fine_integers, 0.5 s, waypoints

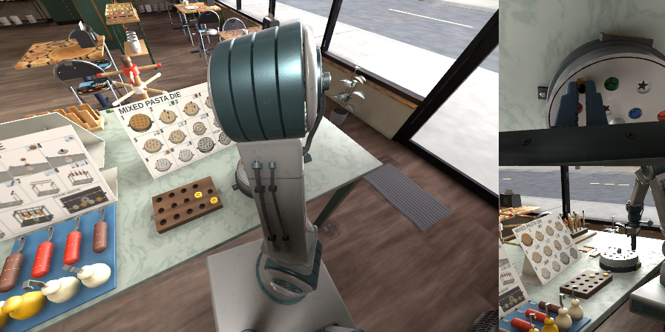R 365 -118 90, 0 -1 -100, -33 94 0, 8. Camera -4 128 628, 61 -19 -77, -30 -95 0
36490,-11755,9006,5244,-30956,80,762

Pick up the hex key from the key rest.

36526,-11843,9657,5155,-30966,135,1862
